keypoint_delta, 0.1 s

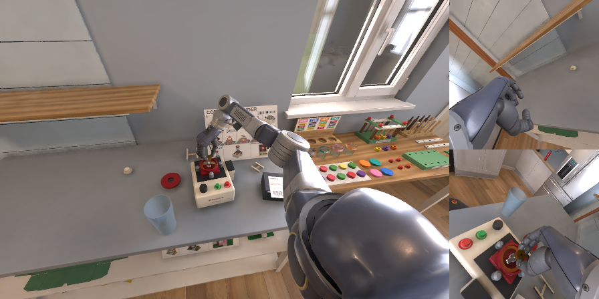R -71 479 535, 0 100 -1, -84 0 -54, 17, tips 15 30 124, 23 63 125, 6 61 125, -10 43 56, -22 42 51. L -510 321 118, -21 94 27, 57 34 -75, 15, tips 17 -25 106, 17 -68 108, 6 -44 74, -10 -40 66, -21 -39 59. Base. Head -33 39. Camera 655, 0 64 77, 100 0 0

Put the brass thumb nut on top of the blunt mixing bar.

R500501500488500492513500509t502513496i498489497m500497499r500500500l500500500 L500500500i500500500m500500500r500500500l500500499 B500500500
